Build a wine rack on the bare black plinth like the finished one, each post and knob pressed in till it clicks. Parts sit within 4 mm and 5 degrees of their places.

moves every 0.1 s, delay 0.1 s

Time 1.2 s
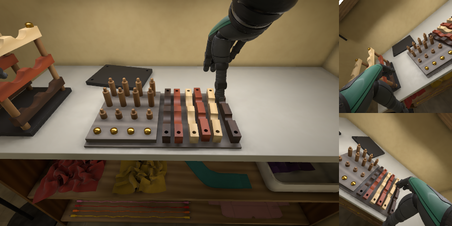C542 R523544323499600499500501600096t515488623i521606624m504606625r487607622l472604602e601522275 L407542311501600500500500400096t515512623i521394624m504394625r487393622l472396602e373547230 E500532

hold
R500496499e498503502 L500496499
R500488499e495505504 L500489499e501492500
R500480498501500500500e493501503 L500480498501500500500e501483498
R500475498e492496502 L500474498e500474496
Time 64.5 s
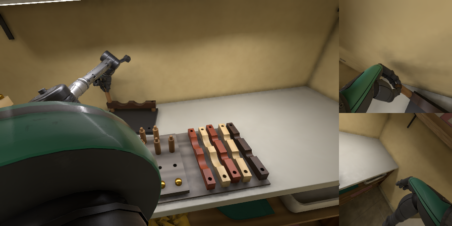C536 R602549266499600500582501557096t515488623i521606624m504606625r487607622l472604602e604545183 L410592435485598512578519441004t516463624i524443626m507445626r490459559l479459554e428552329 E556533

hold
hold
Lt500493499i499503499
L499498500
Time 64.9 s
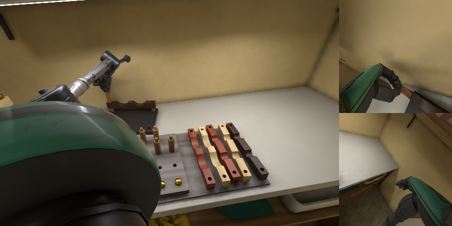C536 R602549266499600500582501557096t515488623i521606624m504606625r487607622l472604602e604545183 L410592435485598512578519441004t516463624i524443626m507445626r490459559l479459554e428551329 E556533

hold
hold
hold
L499502500t500496499i500502500m500501500
L500502499t500500499i500501500m500501500
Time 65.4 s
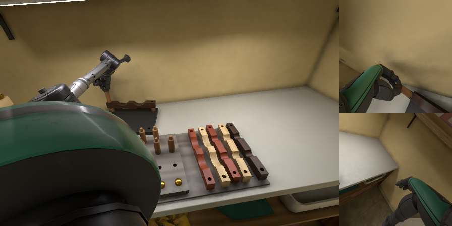C535 R602549266499600500582501557096t515488623i521606624m504606625r487607622l472604602e604545183 L410592435485598512578519441004t516463625i524442626m507445626r490459559l479459554e428551329 E556533

L500492499t500501500i500499500m500499500
L504483496t500502500i499498499m500498499
L516487485499502500500t500502500i500497500m500497500
L527498472498504499500t500506500i500494500m500492500r500500502l500500502
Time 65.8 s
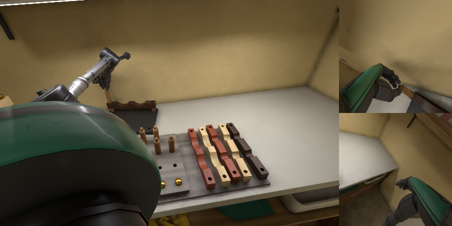C535 R602549266499600500582501557096t515488623i521606624m504606625r487607622l472604602e604545183 L413588432485598511577518440008t516465625i524440626m507443625r490459559l479459554e426554327 E556533

L533503465499505499500t500511500i500490500m500488500r500502503l500500503e484529479
L536504463499505499500t499511500i500491500m500488500r500502503
L537504463498505498500i500494500r500501503
L538504464497505498500l500500502
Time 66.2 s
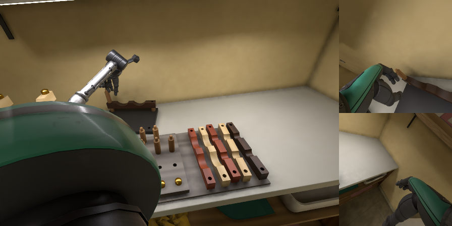C536 R602548266499600500582501557096t515488623i521606624m504606625r487607622l472604602e604545183 L427589419487599511574517434029t515475625i524431626m507431626r490461562l478459556e421563320 E556533

L538505463497505499500t500501500r500500502e494513486
L538506463498505498500r500500502l500501501e495511487
L538506463497505498500e497510489
L538506464497505498500r500499501l500501501e499509492
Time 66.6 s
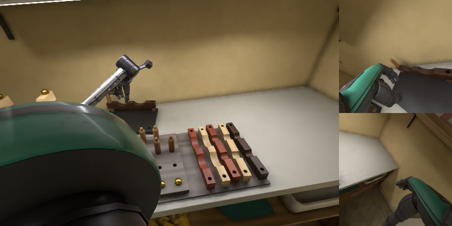C535 R602549266499600500582501557096t515488623i521606624m504606625r487607622l472604602e604545183 L446591402490599509568513428033t515477625i524430626m507429626r490461565l478460558e419571313 E556533

L539506464497505498500r500499501e500508494
L539506464497506498500e501507496
L539506463497506498500l501501501e501505498
L539506463497505498500e502504500
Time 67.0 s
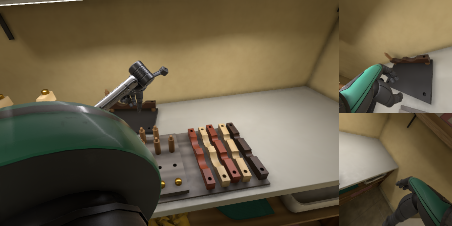C536 R602549266499600500582501557096t515488623i521606624m504606625r487607622l472604602e604545183 L460593388493599508563510423033t515477625i524430626m507429626r490460566l478460559e419574311 E556533

L539506464498505498500e505503503
L539505464498505499500e505499507
L539505463497506499500e501484514
L539505464497506498500e499469520
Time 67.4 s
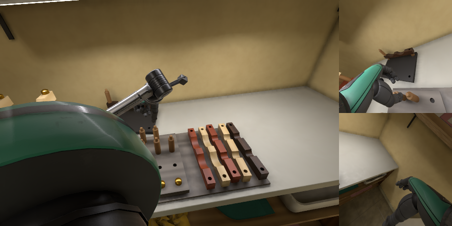C535 R602548266499600500582501557096t515488623i521606624m504606625r487607622l472604602e604545183 L477594373495600506558508419033t515477625i524430626m507429626r490460566l479461560e420574312 E556533

L537506466497505498500e503467523
L532506469497505498500e508470522
L523507477e506476517
L515507486498502499500e506479513
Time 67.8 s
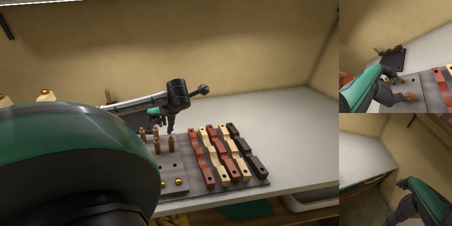C535 R602549266499600500582501557096t515488623i521606624m504606625r487607622l472604602e604545183 L491597359497600504552505415033t515477625i524430626m507429626r490460566l479461560e421561321 E556533

L507505493
hold
hold
L500500500
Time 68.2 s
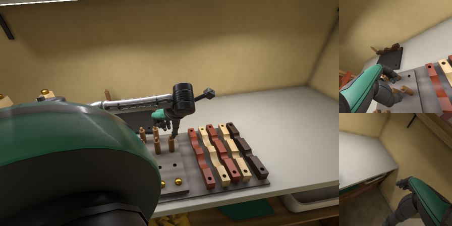C536 R602548266499600500582501557096t515488623i521606624m504606625r487607622l472604602e604545183 L494598356498600503551504414033t515477625i524430626m507429626r490460566l479461560e423556324 E556533

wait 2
L501500500
hold
L501500500
hold
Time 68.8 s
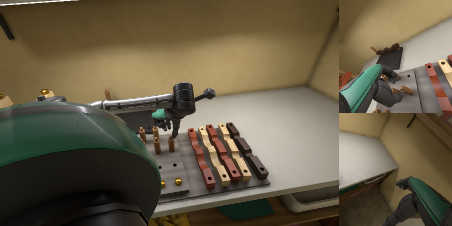C536 R602548266499600500582501557096t515488623i521606624m504606625r487607622l472604602e604545183 L494598356498600503551503414033t515477625i524430626m507429626r490460566l479461560e423555325 E556533

hold
hold
L499505499t500493500i500507500m500506500
L499511499500501500500
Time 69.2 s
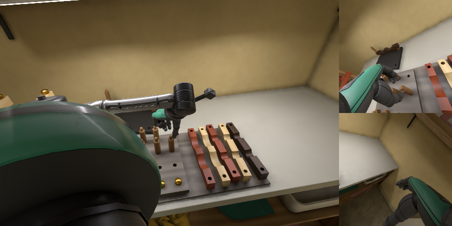C536 R602548266499600500582501557096t515488623i521606624m504606625r487607622l472604602e604545183 L494599356498600503551503414033t515477625i524430626m507430626r490460566l479461560e423555325 E556533

L500513500t500493499i500507499m500506499
L500512500t500494499i500507499m500506499
L500507500i500506500m500506500
L500503500t500497500i500505500
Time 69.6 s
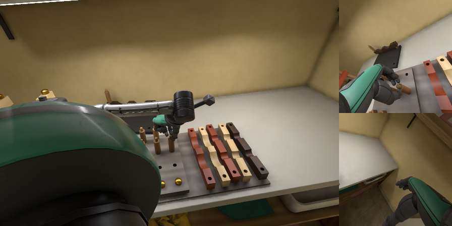C536 R602548266499600500582501557096t515488623i521606624m504606625r487607622l472604602e604545183 L494604356498600503550503414015t515468624i524440625m507438625r490460566l479461560e423556324 E556533

L500501500t500497500i500505500m500505500
Lt500497501i500506500m500505500
Lt500496500i500506500m500505500
Lt500501500
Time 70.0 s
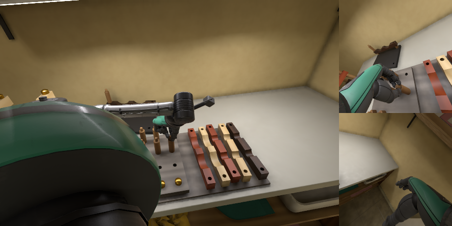C535 R602548266499600500582500557096t515488623i521606624m504606625r487607622l472604602e604545183 L494605356498600503550503414006t515466625i524446626m507444626r490460566l479461560e423556324 E556533

L500499500t500495498i499502499m499502499r500500499l500500499
L500492500t501493497m499502498r500500497l500500497
L499483501t501490498i499502499m500503499l501500497
L497476506t501492499m500503499r500500497
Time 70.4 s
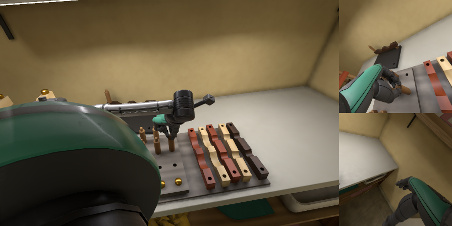C536 R602548266499600500582501557096t515488623i521606624m504606625r487607622l472604602e604545183 L494602356498600503550503413004t515465624i524446626m506445625r490460564l479461558e423556324 E556533

L495473514t500494499i499504499r500500497l501499497
L492469524m499504498
L489467533e500496501
L487470538r500499498l500499499
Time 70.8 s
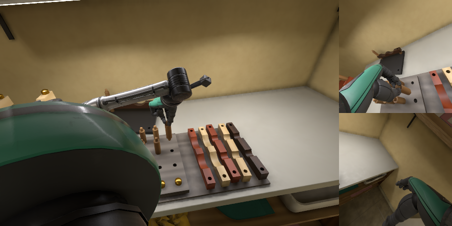C535 R602549266499600500582501557096t515488623i521606624m504606625r487607622l472604602e604545183 L491588367499600502550503413004t515464625i524447626m506444626r490460561l479460555e423557324 E556533

L487475541
L486485544
L485496547
L484502549
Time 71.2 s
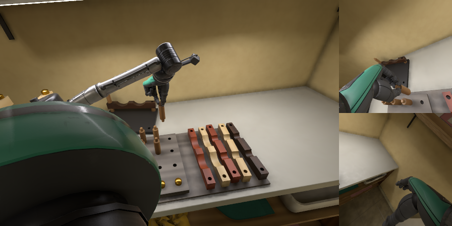C535 R602549266499600500582500557096t515488623i521606624m504606625r487607622l472604602e604545183 L484581386498600502550502413004t515464625i524447626m506444626r490459560l479459554e424555325 E556533

L484503550
L484503550
L485503549
L485504549
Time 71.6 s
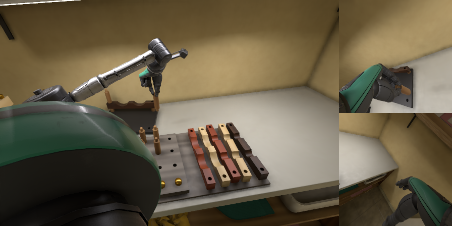C536 R602549266499600500582500557096t515488623i521606624m504606625r487607622l472604602e604545183 L478582405498600502550502413004t515464625i524447626m506444626r490459560l479459554e426551327 E556533

L486504548
L487504545
L488504540501500500500
L491505529
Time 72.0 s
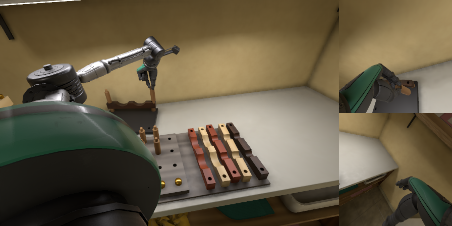C536 R602549266499600500582500557096t515488623i521606624m504606625r487607622l472604602e604545183 L471584425498600502550503414004t515464625i524447626m506444626r490459560l479459554e432540333 E556533

L495506518e512490507
L498505509
hold
L500499500
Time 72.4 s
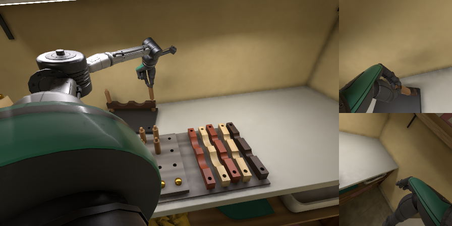C536 R602548266499600500582501557096t515488623i521606624m504606625r487607622l472604602e604545183 L469585432498600503550503414004t515464625i524447626m506444626r490459560l479459554e438533335 E556533

hold
hold
hold
L498501502
L497502504
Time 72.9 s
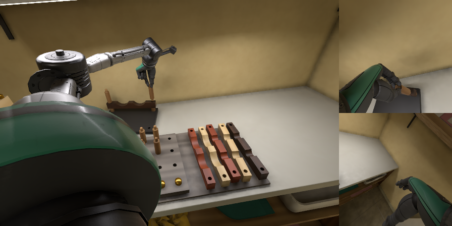C536 R602548266499600500582500557096t515488623i521606624m504606625r487607622l472604602e604545183 L469585432498600503550504414004t515464625i524447626m506444626r490459560l479459554e438533335 E556533

L498501504
hold
hold
L500500499
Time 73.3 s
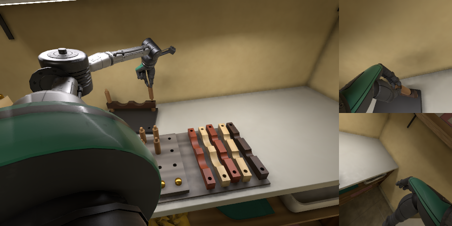C536 R602548266499600500582501557096t515488623i521606624m504606625r487607622l472604602e604545183 L468586433498600503550504414004t515464625i524447626m506444626r490459560l479459554e439532336 E556533

hold
L500501499
L500503499t499494498r500499499
L499504500
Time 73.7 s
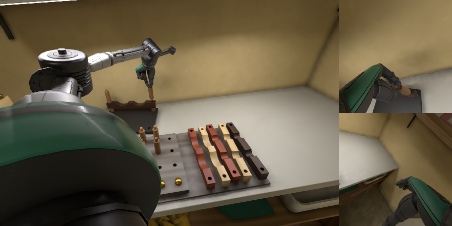C536 R602548266499600500582501557096t515488623i521606624m504606625r487607622l472604602e604545183 L468586433498600503550504414004t515464625i524447626m506444626r490459560l479459554e438533336 E556533

L499505500
L500505499
L501506499
hold
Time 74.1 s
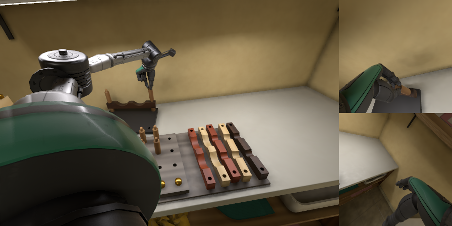C536 R602548266499600500582501557096t515488623i521606624m504606625r487607622l472604602e604545183 L468589433498600503550504414003t514464624i524448626m506444626r490458559l479459554e438533336 E556533

hold
hold
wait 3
L499499499
hold
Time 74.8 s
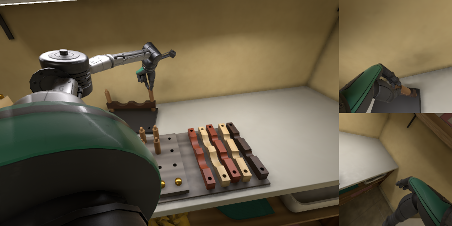C536 R602548266499600500582501557096t515488623i521606624m504606625r487607622l472604602e604545183 L468590433498600503550504414003t514464624i524448626m506444626r490458559l479459554e438533336 E556533

hold
hold
L501502500
L500506500
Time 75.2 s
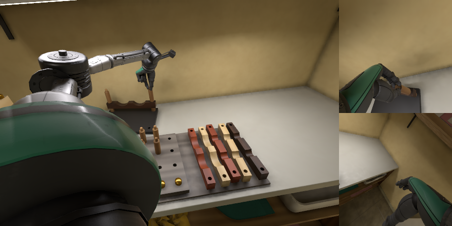C536 R602548266499600500582501557096t515488623i521606624m504606625r487607622l472604602e604545183 L468590433498600503550504414003t514464624i524448626m506444626r490458559l479459554e438533336 E556533

L498513500
L496517501
L495519500
L494521500t502493498
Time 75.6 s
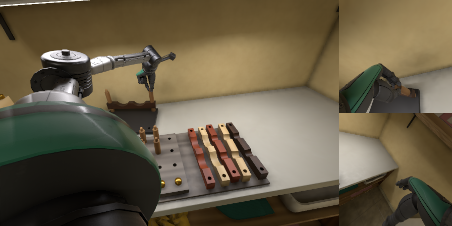C535 R602549266499600501582500557096t515488623i521606624m504606625r487607622l472604602e604545184 L468592434499600505550505414003t514465624i524448626m506445625r490458559l479459554e439533337 E556533

L494523501
L494524500
L494523500
hold
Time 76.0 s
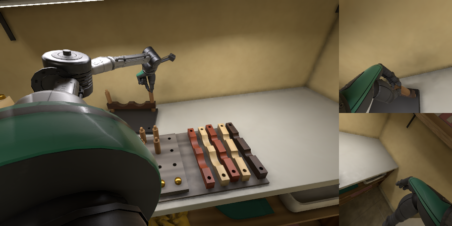C535 R602549266499600501582500557096t515488623i521606624m504606625r487607622l472604602e604545185 L468592435499600506550505414004t514466624i524448626m506446623r490458559l479459554e439533338 E556533

hold
L496514500
L498506499
L499500500
L500495500
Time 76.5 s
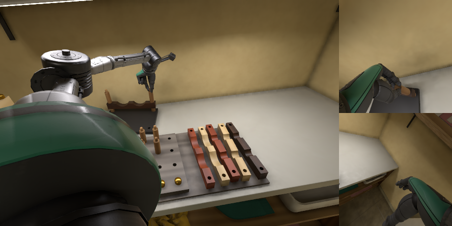C535 R602548266499600500582501557096t515488623i521606624m504606625r487607622l472604602e604545184 L468592433498600504550504414004t515465624i524448626m506446624r490458559l479459554e438533336 E556533

L499495498
L500496498
hold
hold
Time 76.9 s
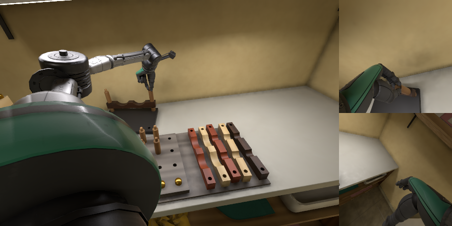C535 R602548266499600500582500557096t515488623i521606624m504606625r487607622l472604602e604545183 L468590433498600503550504414004t515465624i524447626m506445625r490458559l479459554e438533336 E556533

hold
Lt500494498i499504498m500504498
hold
L501499500
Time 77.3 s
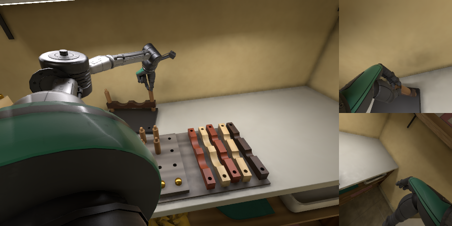C536 R602548266499600500582501557096t515488623i521606624m504606625r487607622l472604602e604545183 L468591433498600503550504414004t515465624i524447626m506445625r490458559l479459554e438533335 E556533

hold
hold
L500501500t500495499i499502500m500503499
Lt500498500i500501500m500501500
